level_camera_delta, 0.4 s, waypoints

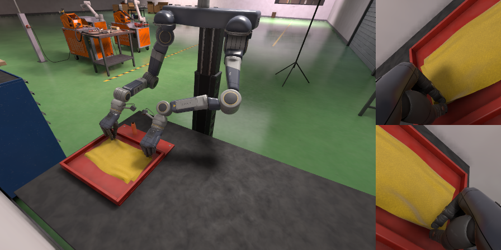R -389 623 715, -5 100 -9, -49 -10 -87, 0, tips 14 38 125, 16 52 126, 6 45 63, -10 43 56, -22 42 50. L -175 623 595, -5 100 -9, 49 10 87, 0, tips 14 -39 125, 17 -51 126, 7 -45 62, -10 -43 56, -22 -41 51. Base. Camera 654, 2 59 80, 100 -3 0

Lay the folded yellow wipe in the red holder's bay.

R501500499t504522492i504481492m500500501r500500500l501499501 L501499498t502479492i504520491m500500500r500500500l501501500 B500500500
